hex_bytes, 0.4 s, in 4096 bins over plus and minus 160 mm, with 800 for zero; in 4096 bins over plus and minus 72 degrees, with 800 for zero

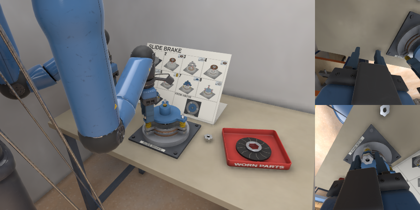R -58 468 704, 0 100 0, -35 0 94, 44. L -222 434 836, 0 100 0, 88 0 -47, 45. Base. Camera 586, -2 52 85, 100 4 0

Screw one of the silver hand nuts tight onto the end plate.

7FF8018058038017D6FFF80080080080080080084A800800800
